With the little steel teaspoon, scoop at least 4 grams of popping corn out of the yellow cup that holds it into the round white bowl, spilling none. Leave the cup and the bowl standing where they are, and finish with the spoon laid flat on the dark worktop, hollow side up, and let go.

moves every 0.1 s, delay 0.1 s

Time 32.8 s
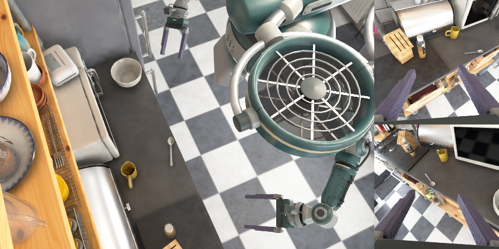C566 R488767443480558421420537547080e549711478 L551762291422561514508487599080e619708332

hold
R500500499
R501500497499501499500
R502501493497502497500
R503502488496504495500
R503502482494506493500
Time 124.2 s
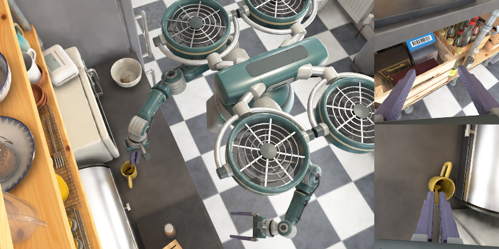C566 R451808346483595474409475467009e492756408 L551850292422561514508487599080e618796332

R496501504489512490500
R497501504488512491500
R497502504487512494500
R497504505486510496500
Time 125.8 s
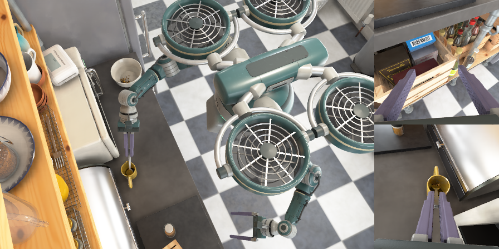C566 R446810354495566425400493501009e487775440 L551850292422561514508487599080e618796332

R502501509484507498500
R502502508485506498500
R502503507486506499500
R502503506486506500500
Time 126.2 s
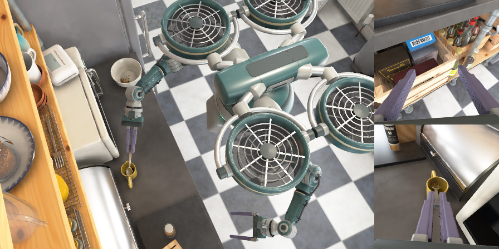C566 R447810358489549414401496511009e492783450 L551850292422561514508487599080e618796332

R502504505486505500500
R502504505486504500500
R502504504488503500500
R502504503490503501500
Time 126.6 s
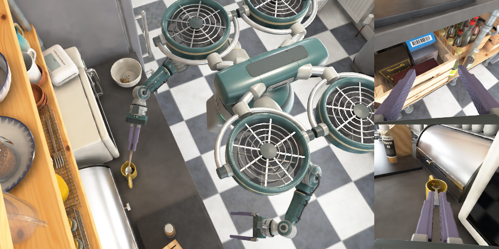C566 R448812360484534407401499517009e497789454 L551850292422561514508487599080e618796332

R501503502492502501500
R501502501494501501500
R500501500497501500500
R500501500
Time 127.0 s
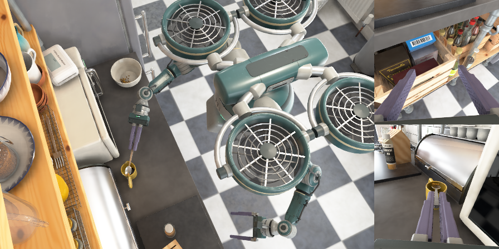C566 R448813360481524405402500519009e501794454 L551850292422561514508487599080e618796332

hold
hold
hold
hold
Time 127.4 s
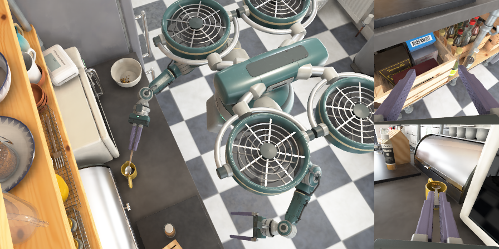C566 R448813360480524405402500520009e502794454 L551850292422561514508487599080e618796332

hold
hold
hold
R500501501498500501500
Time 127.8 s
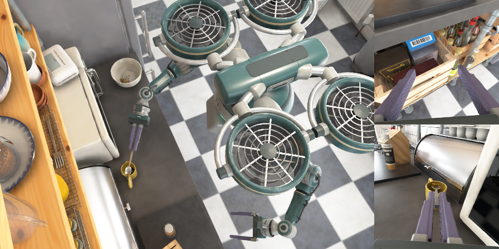C566 R448813360480524405402500520009e502794454 L551850292422561514508487599080e618796332

R500502501496500501500
R501503501493500501500
R501504501490500502500
R500505502490500502500
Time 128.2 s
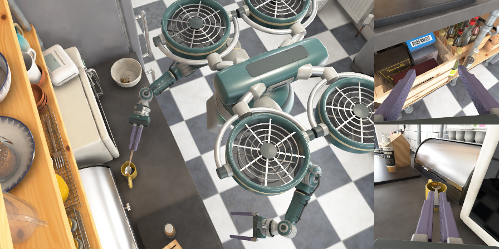C566 R448814361480517403402500520009e504797453 L551850292422561514508487599080e618796332

R500505501492500502500
R500504501493500502500
R501503501492500502500
R501503503491500502500
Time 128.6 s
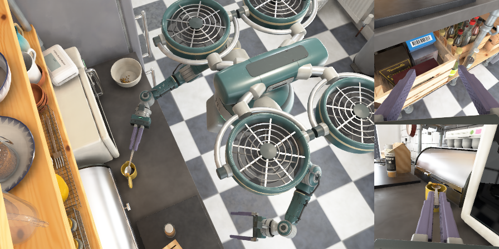C566 R449816361480503402402500520009e508801446 L551850292422561514508487599080e618796332

R501503505491500502500
R501502507492500501500
R501498508493500501500
R501494508494500501500
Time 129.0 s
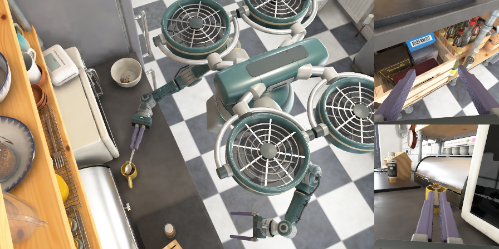C566 R449816364480491402402500520009e509802443 L551850292422561514508487599080e618796332

R502492507496500501500
R502492505497500501500
R501492503
R500495501498499500500
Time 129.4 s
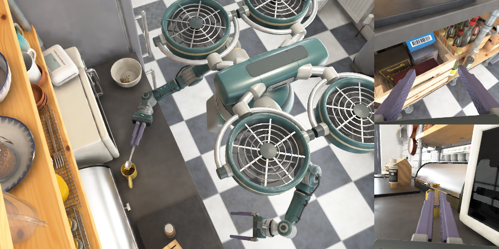C566 R450814366480487403402500520008e510802444 L551850292422561514508487599080e618796332

hold
R500499500
hold
hold
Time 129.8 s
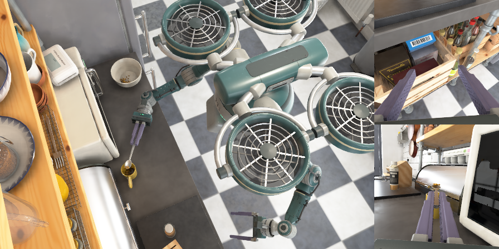C566 R450812366481485403402500519008e510802444 L551850292422561514508487599080e618796332

hold
hold
hold
hold
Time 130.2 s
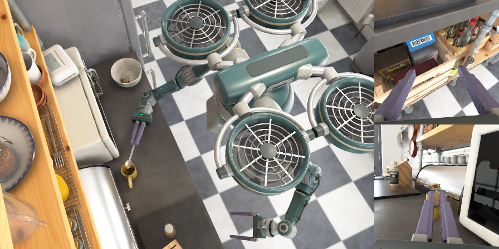C566 R450812366481486403402500519008e510802444 L551850292422561514508487599080e618796332

R500499502498501501500
R500497504496502501500
R502492508495502501500
R503487514495503502500
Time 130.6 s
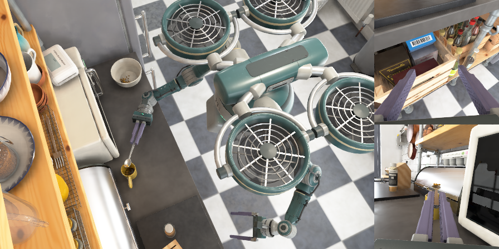C566 R450811368479481404402500521008e511803444 L551850292422561514508487599080e618796332

R505485526497506502500
R507486537499508502500
R509491546502509501500
R509495552502509500500
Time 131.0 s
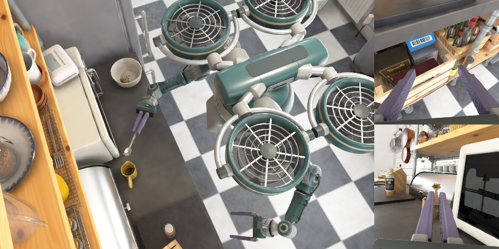C566 R452806382470480407405498531009e521806456 L551850292422561514508487599080e618796332

R509498555502509500500
R509500554500510500500
R507501554500510500500
R506502554499510500500
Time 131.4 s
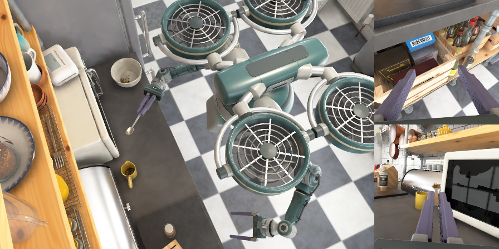C566 R455806401459482411409498542009e531805467 L551850292422561514508487599080e618796332

R503502554499509501500
R502503554499509501500
R501503554500509500500
R500503553500509500500
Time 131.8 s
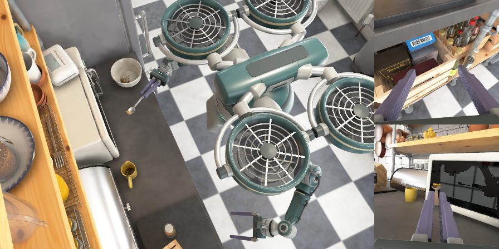C566 R457807426447482417416498555009e542801475 L551850292422561514508487599080e618796332

R499503554499509500500
R498503554499509500500
R496504553500509500500
R495504553500509501500
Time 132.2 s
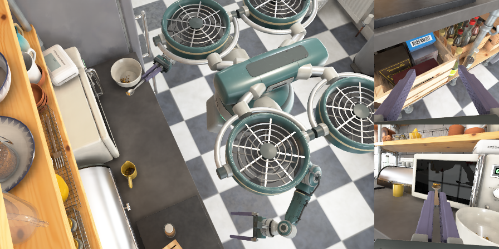C566 R456808447437482424423498564009e544798478 L551850292422561514508487599080e618796332

R493504553499509501500
R492504553500508500500
R491505552500508499500
R491504550501508498500
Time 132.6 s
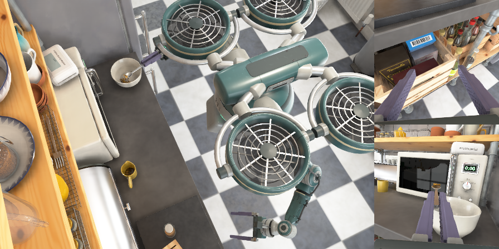C566 R453809466430482431430497571008e539797481 L551850292422561514508487599080e618796332

R493503535505506494500
R494502520510503489500
R495502507513501485500
R494501502513501485500
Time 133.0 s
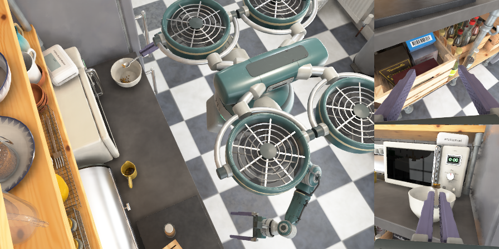C566 R451810478425496434434497575008e535791486 L551850292422561514508487599080e618796332

R494501499515499488500
R494500499516497492500
R494499499518495497500
R495500499518494501500
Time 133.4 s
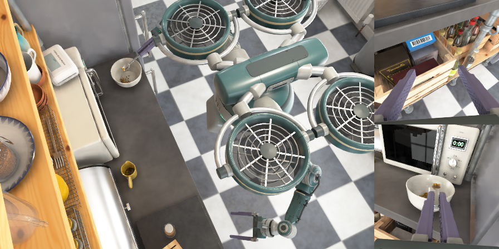C566 R448810478428524435431488572008e539781493 L551850292422561514508487599080e618796332

R495500498518493503500
R495500498518493504500
R496500497517494503500
R497500497515494502500
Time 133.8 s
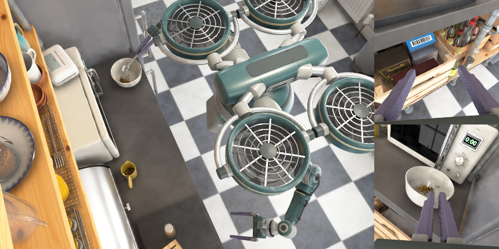C566 R446810477433537436426469560008e537776496 L551850292422561514508487599080e618796332

R497500498513495502500
R497500498510496502500
R498500498507498501500
R499500499504499501500
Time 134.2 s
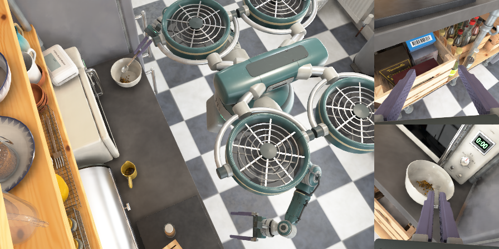C566 R445810476435545439424459550008e536773497 L551850292422561514508487599080e618796332

R500500500
hold
hold
R500498500498500499500
R500495499497502498500
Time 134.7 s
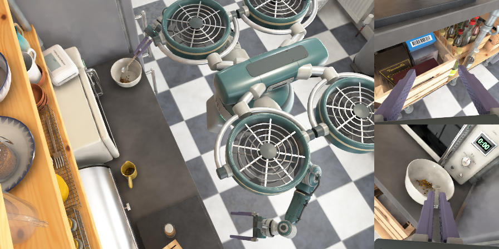C566 R445810476435546439424457549008e536773497 L551850292422561514508487599080e618796332

R501490498494504496500
R502486497490506494500
R502482496487508493500e507502500
R502479495485509492500e509507498
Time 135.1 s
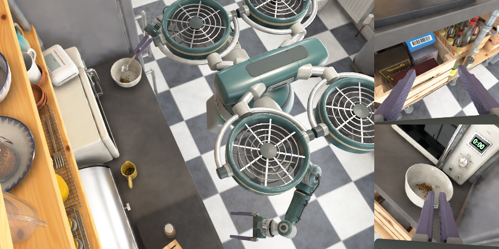C566 R445806475434544439425468558008e538772497 L551850292422561514508487599080e618796332

R502478495485509491500e508509497
R503479494485509491500e509506498
R505482485484508493500
R509490475483505496500
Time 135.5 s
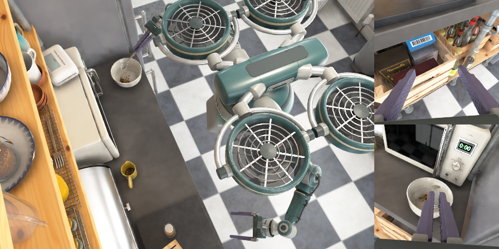C566 R446798473432540439430488570008e541774497 L551850292422561514508487599080e618796332

R512501463485501501500
R514512456488497505500
R515518451490494508500
R515520451491493508500
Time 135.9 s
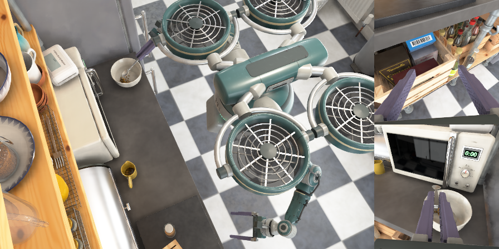C566 R450798460430528434432503573009e547781493 L551850292422561514507487599080e618796332

R514523453491494508500e507530476
R513527457492494509500e505530472
R510535465492495509500
R507541474492496508500
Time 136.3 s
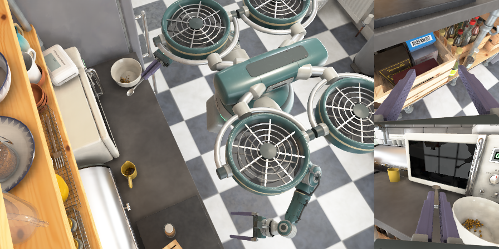C566 R456807441434510426426503567009e551794483 L551850292422561514507487599080e618796332

R505545483493498507500
R503543491495499506500
R501534497497499504500
R500525500
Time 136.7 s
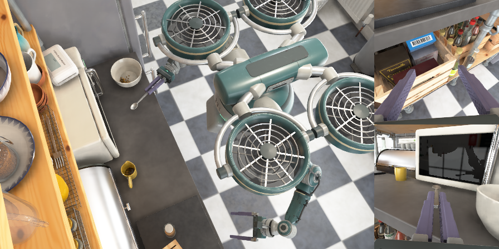C566 R459826433436494423423502564009e545806467 L551850292422561514507487599080e618796332

R500516501500500500500
R500511501
R500505500
hold
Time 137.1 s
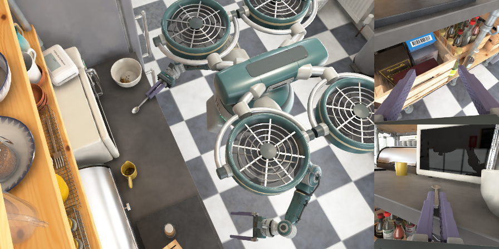C566 R459832433437493423423502563009e542807466 L551850292422561514508487599080e618796332

hold
R500500500500500500513
hold
hold
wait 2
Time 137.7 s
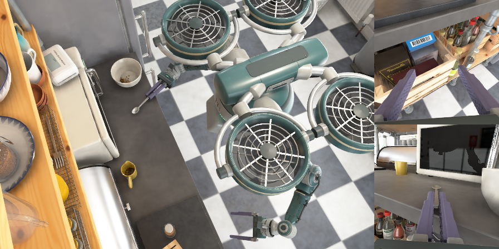C566 R459832433437493423423501563012e542806466 L551850292422561514508487599080e618796332

hold
hold
hold
R500498501
R501493502
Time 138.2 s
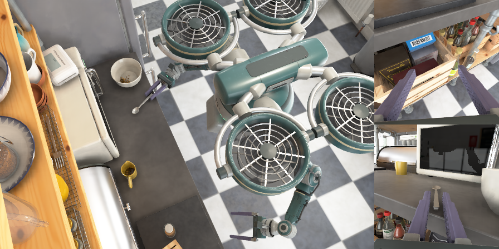C566 R459832433437493423423501563022e542806466 L551850292422561514508487599080e618796332

R503483504501500499500
R505472506503500498500
R506469507507500495540
R505472507511500492540
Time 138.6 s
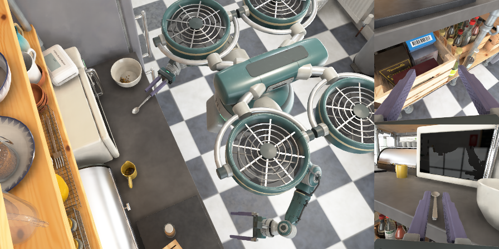C566 R460824435437497423423501563022e547805469 L551850292422561514508487599080e618796332

R505477506514500489540
R504480505515500488540
R505481505515500488540
R505481505514500488540
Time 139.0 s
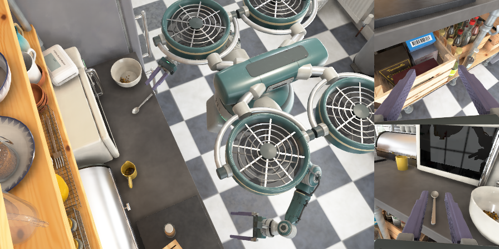C566 R462814438438526426423500564040e554788487 L551850292422561514508487599080e618796332

R505482504513499489540e493458528
R504484503512499490500e492467519
R503488503509500492500e494479511
R502492502506500495500e496488506
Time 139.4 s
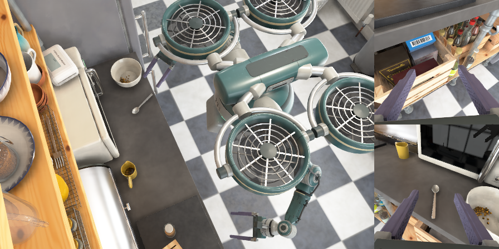C566 R464808439443545431422500563072e551776495 L551850292422561514508487599080e618796332

R501496501503500497500e498496502
hold
hold
hold
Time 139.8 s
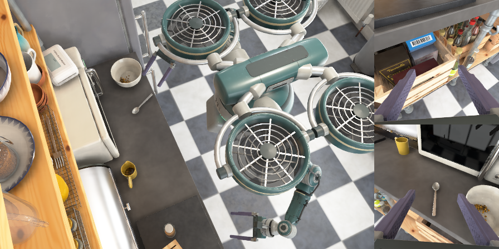C566 R464806439445550433422500563080e550773497 L551850292422561514508487599080e618796332

hold
hold
hold
hold
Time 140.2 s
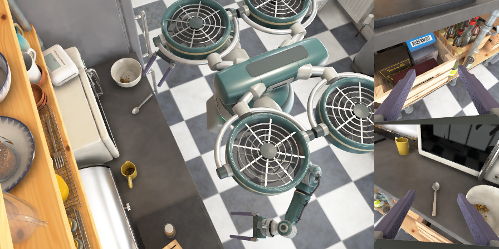C566 R464806440445550433422500563080e550773497 L551850292422561514508487599080e618796332

hold
hold
hold
hold
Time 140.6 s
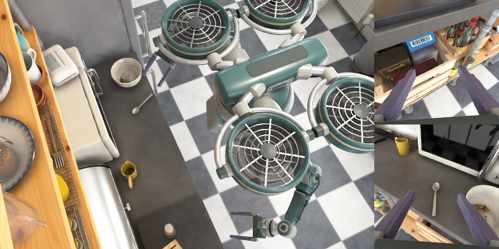C566 R464806440445550433422500563080e550773497 L551850292422561514508487599080e618796332

done
